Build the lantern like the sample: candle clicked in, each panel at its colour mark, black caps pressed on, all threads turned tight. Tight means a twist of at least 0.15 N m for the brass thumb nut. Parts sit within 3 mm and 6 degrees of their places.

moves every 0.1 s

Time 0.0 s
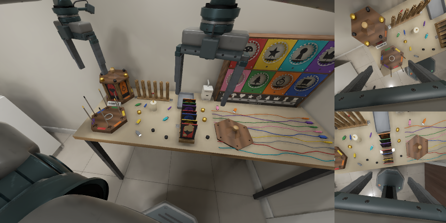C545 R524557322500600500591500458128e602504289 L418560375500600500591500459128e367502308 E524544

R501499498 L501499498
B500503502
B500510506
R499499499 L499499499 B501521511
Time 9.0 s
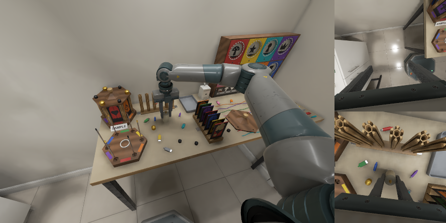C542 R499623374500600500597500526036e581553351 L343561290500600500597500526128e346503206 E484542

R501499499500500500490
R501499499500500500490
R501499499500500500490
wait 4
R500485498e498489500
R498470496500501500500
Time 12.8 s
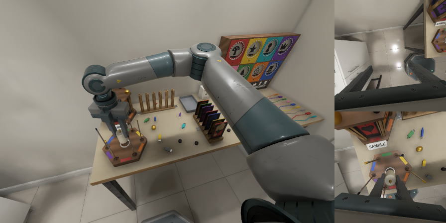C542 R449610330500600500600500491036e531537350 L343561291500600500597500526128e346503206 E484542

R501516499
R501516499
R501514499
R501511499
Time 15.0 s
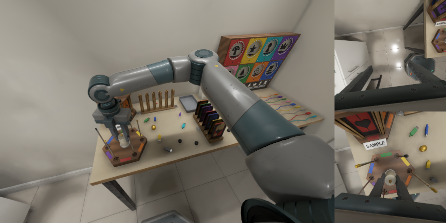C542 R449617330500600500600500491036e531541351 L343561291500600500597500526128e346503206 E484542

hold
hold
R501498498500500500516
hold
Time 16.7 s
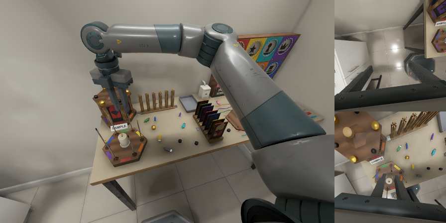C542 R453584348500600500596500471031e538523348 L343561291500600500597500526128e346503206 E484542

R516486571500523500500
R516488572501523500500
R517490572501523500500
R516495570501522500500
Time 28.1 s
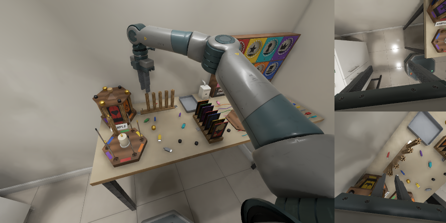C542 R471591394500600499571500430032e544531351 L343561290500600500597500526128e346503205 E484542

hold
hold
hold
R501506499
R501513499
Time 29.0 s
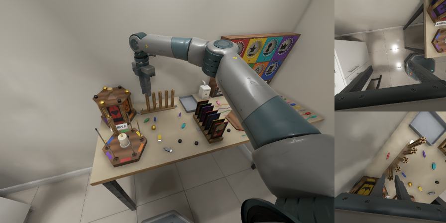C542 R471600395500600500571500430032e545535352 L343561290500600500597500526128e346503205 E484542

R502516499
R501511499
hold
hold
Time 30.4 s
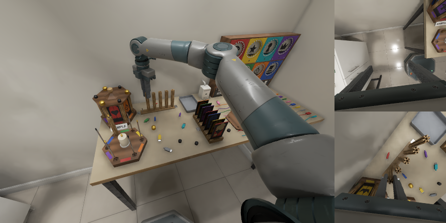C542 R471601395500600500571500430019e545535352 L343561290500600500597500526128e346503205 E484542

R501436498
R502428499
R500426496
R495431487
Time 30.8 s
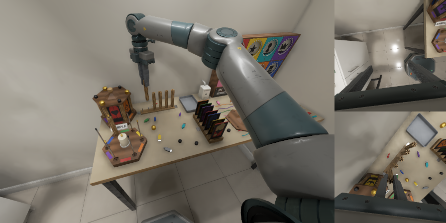C542 R471580395500600500571500430019e542525349 L343561290500600500597500526128e346503205 E484542

R488439475
R480455460
R472470447
R468481439e486482490
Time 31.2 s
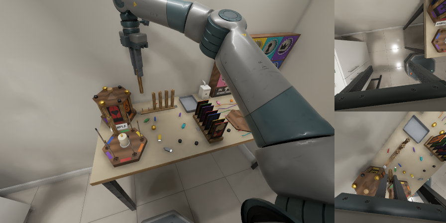C542 R465564384500600500571500430019e539516346 L343561290500600500597500526128e346503206 E484542

R466486436
R465488435
R465489434
R465491434
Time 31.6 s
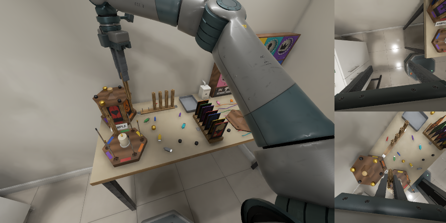C542 R453560365500600500571500430019e533510342 L343561290500600500597500526128e346503206 E484542

R465492434
R465494434500501500500
R465497434
R467499436
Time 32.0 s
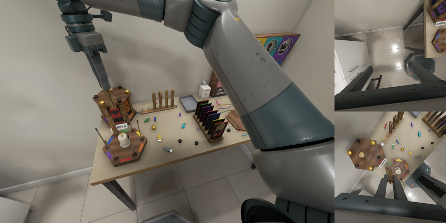C542 R441558344501600500571500429019e524506338 L343561291500600500597500526128e346503206 E484542

R469499440
R474500450e473494484
R480500461e478494486
R488500476
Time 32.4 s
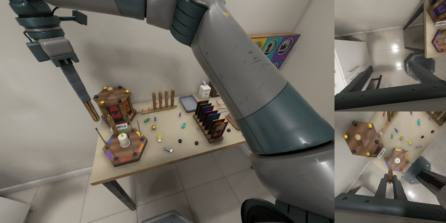C542 R431558328501600500570500429019e515504333 L343561291500600500597500526128e346503206 E484542

hold
hold
R501499498
hold
hold
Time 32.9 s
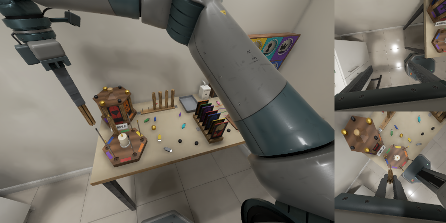C542 R430558325500600500571500429019e514503332 L343561291500600500597500526128e346503206 E484542

R502504499
R502510499
R502513499
R501514499
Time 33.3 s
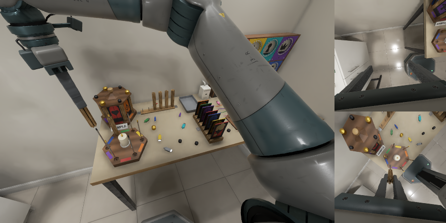C542 R430561325500600500571500429019e514504333 L343561291500600500597500526128e346503206 E484542

R501513499
R502514499
R502512499
R502509499
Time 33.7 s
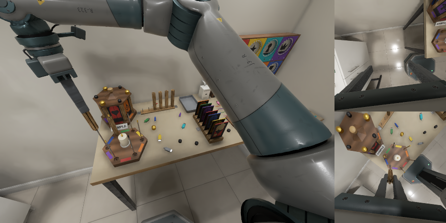C542 R430566325500600500571500429019e514507334 L343561291500600500597500526128e346503206 E484542

R501505500
hold
hold
hold
hold
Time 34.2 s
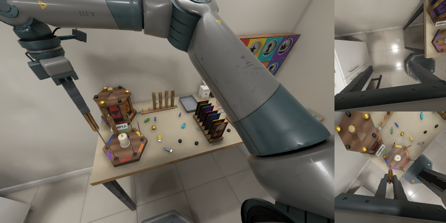C542 R430567325500600500571500429019e514507334 L343561291500600500597500526128e346503206 E484542

R502510499
R502522499
R502537499
R501547499
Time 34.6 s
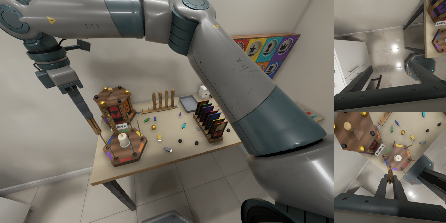C542 R430575325501600500571500429019e514510336 L343561291500600500597500526128e346503206 E484542

R501553499
R501555499499500501500
R501552499
R501547498
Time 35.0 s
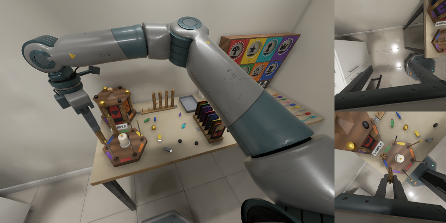C542 R430592325500600500570500429019e514520340 L343561291500600500597500526128e346503206 E484542

R501537498
R501528498e496512502
R501519498e497508501
R501512498e496506500
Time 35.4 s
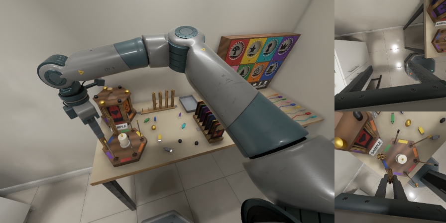C542 R430601325500600500571500429019e513524341 L343561291500600500597500526128e346503206 E484542

Re498506501
hold
R501501498
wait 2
R501501498500500500513
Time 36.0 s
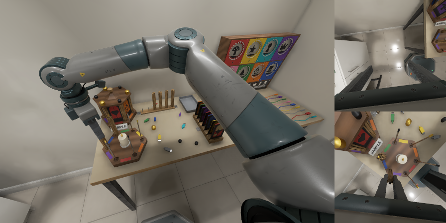C542 R430602325500600500571500429019e513525341 L343561291500600500597500526128e346503206 E484542

hold
hold
hold
R502491500
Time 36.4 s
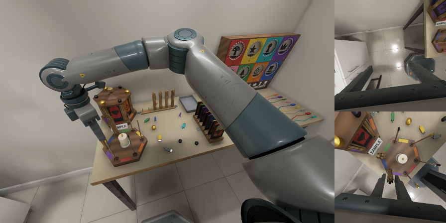C542 R430603324500600500571500429032e513526341 L343561291500600500597500526128e346503206 E484542

R502478500
R501462500
R502447501
R507444508
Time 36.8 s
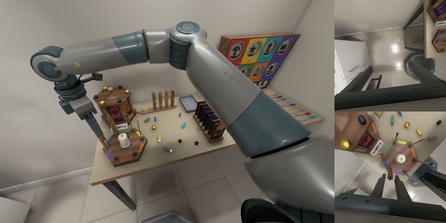C542 R430593325500600500570500429032e514521340 L343561291500600500597500526128e346503206 E484542

R517451521
R526467535
R533485547
R537498553
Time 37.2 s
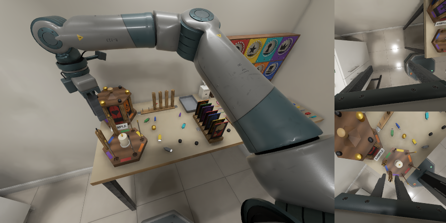C542 R436581334500600500571500429032e521516342 L343561291500600500597500526128e346503206 E484542

R540505555
R540508556
R540509556e535511513
R540509556
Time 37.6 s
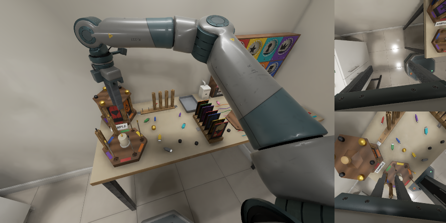C542 R448583351500600499571500429032e534520346 L343561291500600500597500526128e346503206 E484542

R540509557
R541509557501499500500
R541510556
R540509556
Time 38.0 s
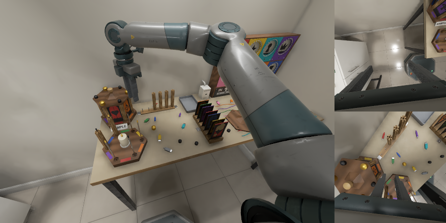C542 R461587369500600499571500430032e544524349 L343561291500600500597500526128e346503206 E484542

R540509556
R539509555
R537509552
R533507546
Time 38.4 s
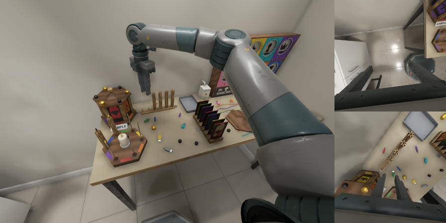C542 R473590387500600500571500430032e551528351 L343561290500600500597500526128e346503206 E484542

R527506536
R520504525
hold
hold
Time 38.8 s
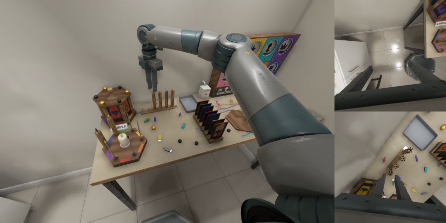C542 R480592397500600500571500430032e553530351 L343561290500600500597500526128e346503205 E484542

hold
hold
R501506500
R501513499
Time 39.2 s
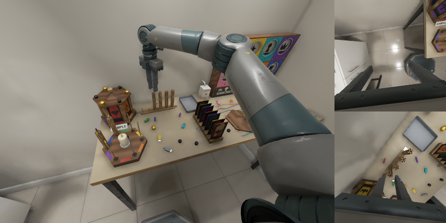C542 R481592397500600500571500430032e553530352 L343561290500600500597500526128e346503206 E484542

R501523499
R501528499
R501528499
R501522499
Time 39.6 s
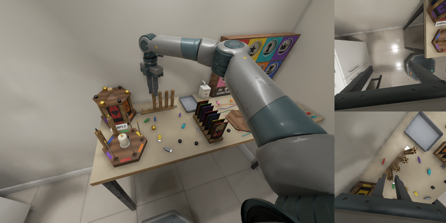C542 R481601397500600500571500430032e554535352 L343561290500600500597500526128e346503205 E484542

R501515499500500500500
R501510499
R502506499
hold
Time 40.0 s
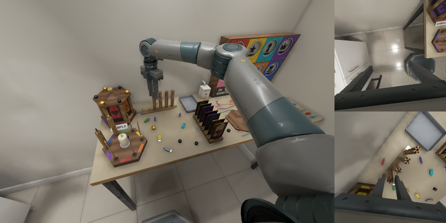C542 R481605397500600500571500430032e554537353 L343561290500600500597500526128e346503205 E484542

hold
R501499499500500500468
hold
hold
hold
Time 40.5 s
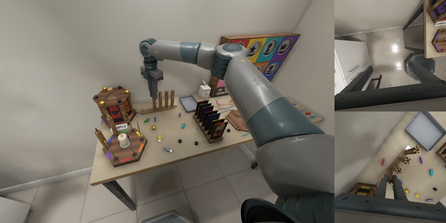C542 R481605397500600500571500430019e554537353 L343561290500600500597500526128e346503205 E484542

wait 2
R501484500
R501467500e494481496
R501447499
R501435499
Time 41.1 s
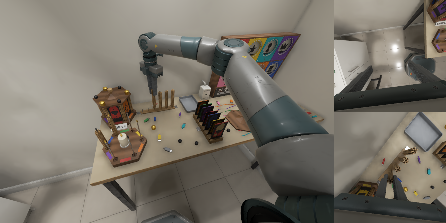C542 R480597397500600500571500430019e553532352 L343561290500600500597500526128e346503205 E484542

R501427498
R501426497
R497430487
R492438474
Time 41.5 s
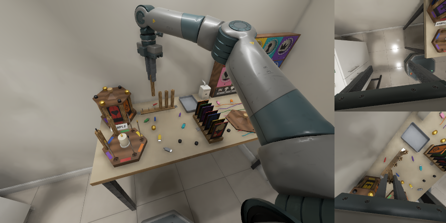C542 R480574396500600500571500430019e550521349 L343561290500600500597500526128e346503205 E484542

R484454457
R479470443
R476482435
R474487431e496483492
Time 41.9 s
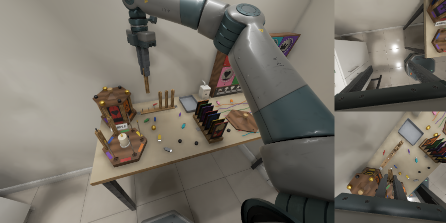C542 R474562381500600501571500430019e549513346 L343561290500600500597500526128e346503206 E484542

R474489430
R474491429
R473492428
R473494428
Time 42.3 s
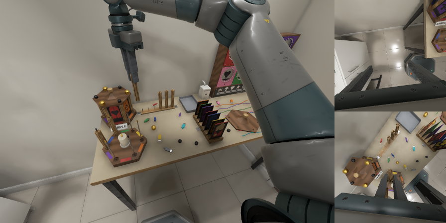C542 R464559359500600501571500430019e547507343 L343561291500600500597500526128e346503206 E484542

R473495428
R473497428499501500500e474486488
R473498429e472484486
R474499429
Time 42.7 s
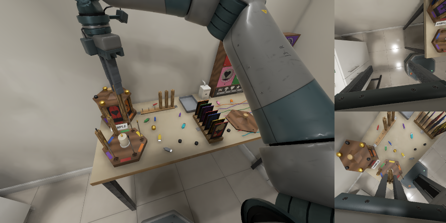C542 R455558337501600500571500429019e539502339 L343561291500600500597500526128e346503206 E484542

R474500431
R476500435
R480500446
R486500458
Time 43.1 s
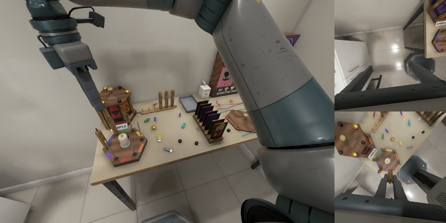C542 R446558317501600500571500429019e529498335 L343561291500600500597500526128e346503206 E484542

R492500474
hold
hold
R501499498
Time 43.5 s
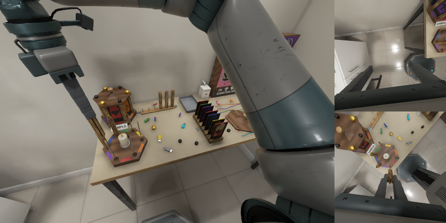C542 R444559311500600500571500429019e526497333 L343561291500600500597500526128e346503206 E484542

hold
hold
R501504498
R501510498
R501513499
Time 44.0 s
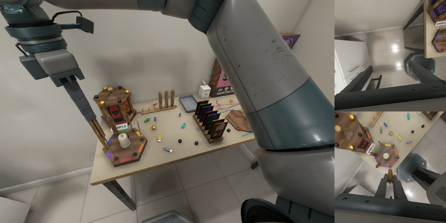C542 R444560310501600500571499429019e525497333 L343561291500600500597500526128e346503206 E484542

R501514499
R501514499
R502514499
R502512499
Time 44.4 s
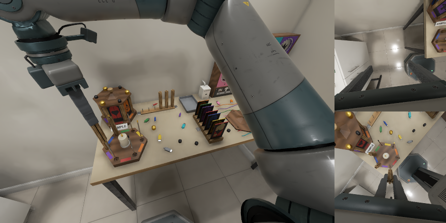C542 R444565310501600500571500429019e525500334 L343561291500600500597500526128e346503206 E484542

R502509499e500503501
R501506499500500501500
hold
hold
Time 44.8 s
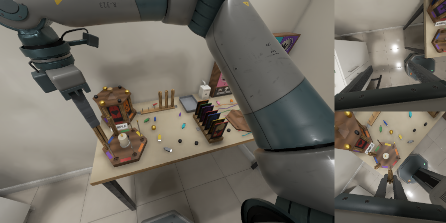C542 R444567310500600500571500429019e525500334 L343561291500600500597500526128e346503206 E484542

hold
R501510499
R501522499
R501537499
R501547499
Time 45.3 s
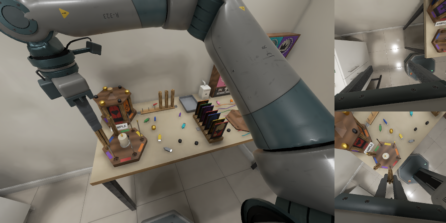C542 R444573310500600500571500429019e525502336 L343561291500600500597500526128e346503206 E484542

R501553499
R501555498
R501552498e491525509
R501547498e491524508
